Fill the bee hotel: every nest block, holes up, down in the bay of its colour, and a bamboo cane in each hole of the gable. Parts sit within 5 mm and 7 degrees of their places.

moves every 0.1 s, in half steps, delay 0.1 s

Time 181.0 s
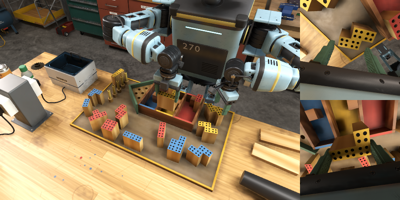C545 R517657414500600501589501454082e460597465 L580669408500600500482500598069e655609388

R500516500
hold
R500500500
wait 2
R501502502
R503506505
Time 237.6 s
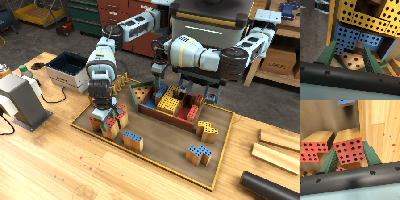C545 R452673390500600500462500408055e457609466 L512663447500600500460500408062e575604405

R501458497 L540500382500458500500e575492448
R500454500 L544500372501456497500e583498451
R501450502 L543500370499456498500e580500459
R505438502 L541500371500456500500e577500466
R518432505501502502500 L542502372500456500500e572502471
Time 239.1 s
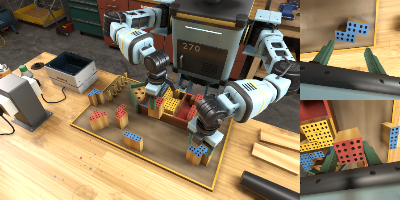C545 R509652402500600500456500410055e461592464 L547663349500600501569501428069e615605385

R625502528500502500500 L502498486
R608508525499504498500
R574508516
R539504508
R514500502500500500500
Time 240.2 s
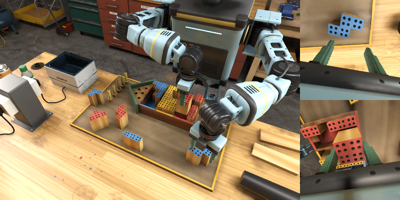C545 R537654408500600500454500411055e476591454 L547663346500600500572500430069e614606385

R499510503
R498512501
R500512500
R501512502
R502510499
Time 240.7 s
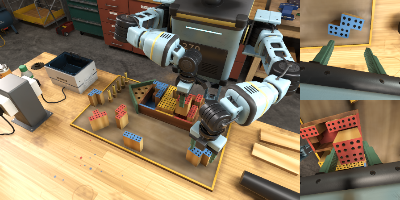C545 R537657408500600500454500411055e475592454 L547663346500600500572500430069e614606385

R502510499
R502510499
R500510500
R500510500
R502512499
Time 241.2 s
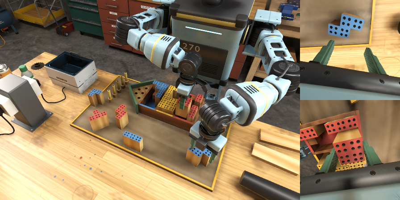C545 R537660408500600500454500411055e476594453 L547663346500600500572500430069e614606385

R502512499
R500510500
R500510500
R500508500
hold
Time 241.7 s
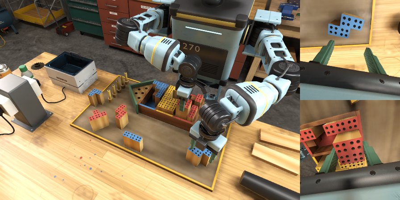C545 R537663408500600500454500411055e476596453 L547663346500600500572500430069e614606385

hold
R500502500
R500510500
R500520500
R500534500
R500546500497502499500e501518497
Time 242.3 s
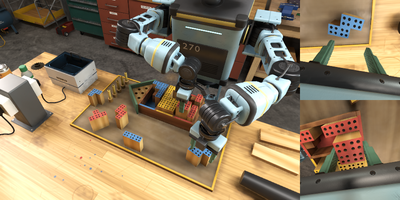C545 R537667408500600500454500411055e476597453 L547663346500600500572500430069e614606385

R500544500
R500534500
R500522500
R500510500500498500510
R500502500500498500505
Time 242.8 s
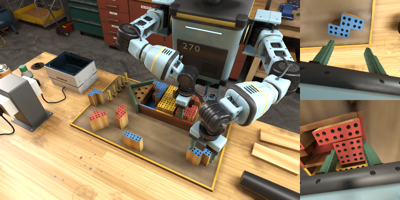C545 R537676408500600499453499412055e476602452 L547663346500600500572500430069e614606385

R500502500500500500500
hold
hold
hold
hold
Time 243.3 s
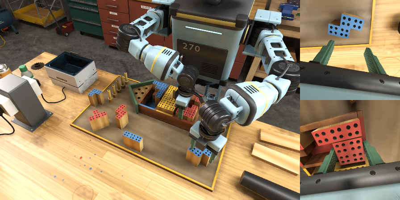C545 R537676408500600499454499411060e476602452 L547663346500600500572500430069e614606386

hold
R500488500
R500474500
R497458499
R493452499 L501500502
R473466499500502500500 L497504508
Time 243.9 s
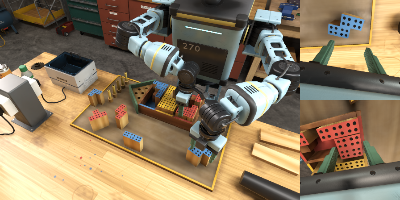C545 R537670408500600499454499411060e476599452 L547663346500600500572500430069e614606386

R448486498500504500510 L494510516e503498501
R417498497502504499500 L490522531e506502499
R392500495502506499500 L487528543e510506498
R378502495500506500500 L490524540
R374500495501506502500 L494508525
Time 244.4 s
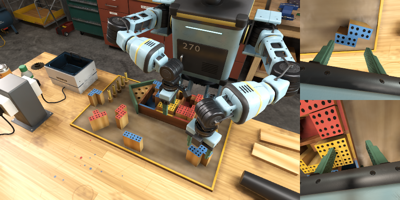C545 R517667407501600500450500413070e465597460 L545668354500600500572500430069e615606385

R376498494501508502500 L498500510
R376502494500508500500e455502550
R376502494500506500500e462502546
R376502494500506500500e468506541
R387508493501506502500
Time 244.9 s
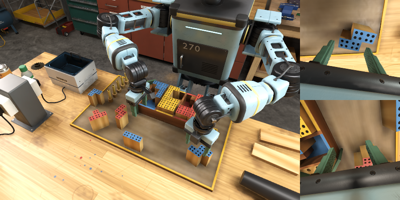C545 R483666406500600500445500416070e451599474 L545668356500600499572500430069e616607385

R403514494501506502500
R434508495 L500500500
R466502498498502501500
R488500499
hold
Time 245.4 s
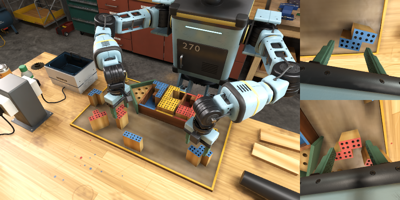C545 R464668405500600500442500419070e447601479 L545668356500600500572500430069e616607385

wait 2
R502508499
R502516499500502500500
R500528500
R500534500
R502534499
